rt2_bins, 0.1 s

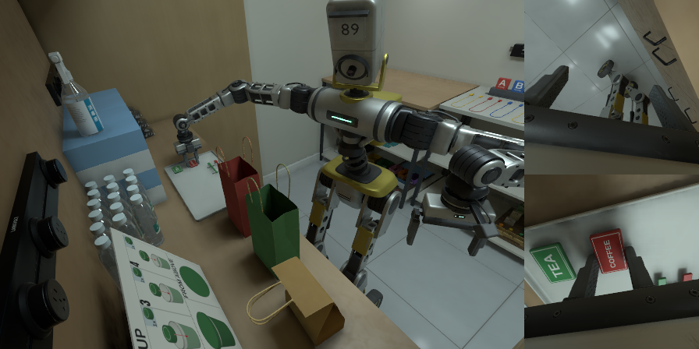R 398 -602 916, 0 1 -100, -99 17 0, 37. L 291 396 1072, 0 0 -100, 50 -87 0, 110. Base. Camera 818 458 1574, -50 -64 -57, -74 66 -9

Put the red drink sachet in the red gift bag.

0 128 130 141 128 128 130 174 128 128 128 128 128 128 0 128 128 128
